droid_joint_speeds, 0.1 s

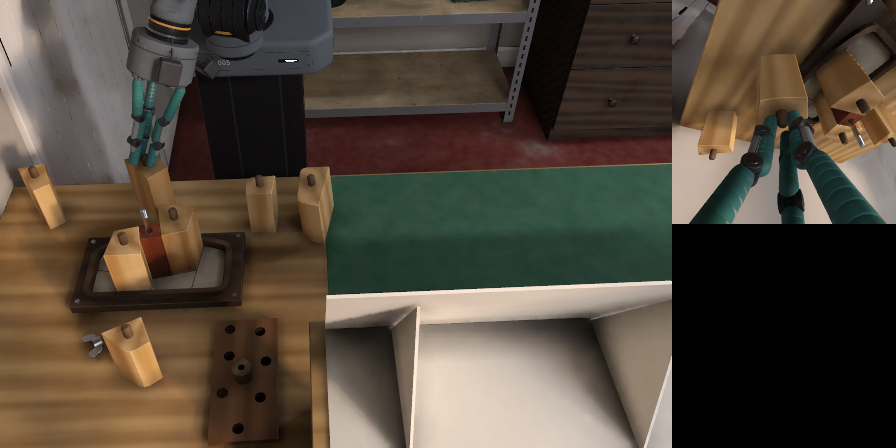R joints -4 18 -11 143 -39 30 17, 489 -128 1006, 34 -32 -88, 27 93 -24, 16. Torso joints 732. Base. Camera 1332 154 1718, -69 3 -73, 4 100 -1

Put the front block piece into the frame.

[1.26, -1.36, 0.05, -0.10, 1.14, -0.24, -1.82, 1.00, 0.000, 0.000, 0.000, 0.00]
